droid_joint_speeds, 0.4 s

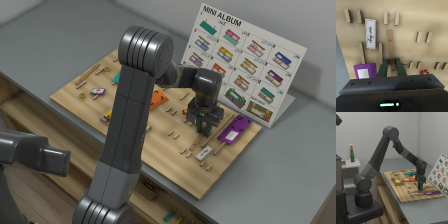R joints 7 42 89 0 49 4, 537 -126 34, 0 0 -100, 20 98 0, 23. Torso joints 415. Camera -380 -340 1145, 63 24 -74, 35 -94 0

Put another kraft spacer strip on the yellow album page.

[0.00, 0.01, 0.00, 0.00, -0.01, 0.00, 0.92, 0.000]
